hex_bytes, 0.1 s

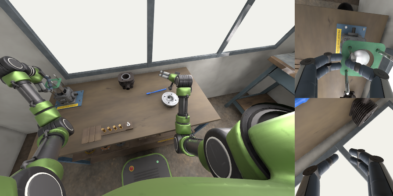R 115 539 591, -62 33 72, -72 -61 -34, 26, tips 0 -22 145, 12 21 147, -12 21 147. L -622 519 436, -1 100 1, -23 -1 97, 6, tips 0 11 130, 12 -12 131, -12 -12 131. Base. Camera 709, 0 82 57, 100 0 0

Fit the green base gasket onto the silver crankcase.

800800800800800800CA28008008008008008008008008007FF7FF813800800800FFF800800800800800800800800800800800800
